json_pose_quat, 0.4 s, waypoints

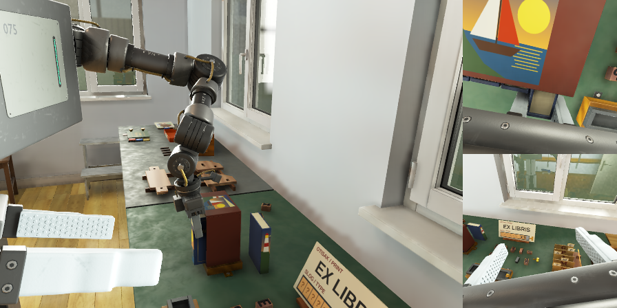R 410 -426 469, 84 46 -30, 53 -81 24, 110. L 412 178 133, 15 5 -99, 32 -95 0, 27. Camera 494 -650 611, 1 96 -29, 100 -1 2
{"right": {"position": [0.410, -0.426, 0.469], "rotation": [0.073, -0.749, -0.297, -0.588], "gripper": 0.110}, "left": {"position": [0.412, 0.178, 0.133], "rotation": [0.013, -0.984, -0.161, -0.079], "gripper": 0.027}}

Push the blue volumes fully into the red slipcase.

{"right": {"position": [0.410, -0.425, 0.470]}, "left": {"rotation": [0.015, -0.983, -0.162, -0.087], "gripper": 0.038}}
